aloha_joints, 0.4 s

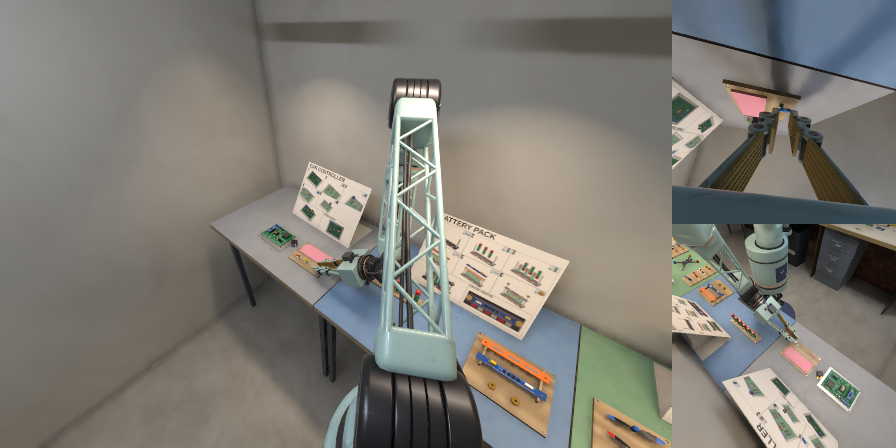R joints 59 63 141 125 71 -25, 546 -359 50, 85 8 -52, -11 99 -3, 18. Torso joints 191. Base. Camera 35 144 833, 51 -60 -61, -76 -65 0
[1.034, 1.097, 2.460, 2.186, 1.232, -0.431, 0.10, 0.191, 0.000, 0.000, 0.000]

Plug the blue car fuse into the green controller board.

[0.933, 0.937, 2.401, 2.162, 0.961, -0.477, 0.00, 0.191, 0.000, 0.000, 0.000]
